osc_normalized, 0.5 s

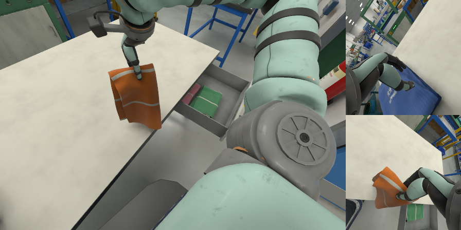R 409 -209 1038, -33 8 -94, 91 -24 -34, 4, tips 9 25 106, 14 42 105, 3 43 106. L 431 239 1002, 0 0 -100, -100 0 0, 40, tips 13 -13 104, 18 -65 105, 3 -66 105. Base. Head -43 49. Camera 141 -53 1307, 34 -45 -83, -67 -73 12

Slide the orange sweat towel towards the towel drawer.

[0.002, 0.005, -0.004, 0.000, 0.000, 0.000, 1.00, 0.000, 0.000, 0.000, 0.000, 0.000, 0.000, 0.000, 0.000, 0.000, 0.000, 0.000, 0.000, 0.000, 0.000, 0.000, 0.01, 0.000, 0.000, 0.000, 0.000, 0.000, 0.000, 0.000, 0.000, 0.000, 0.000, 0.000, 0.000, 0.000, 0.000]
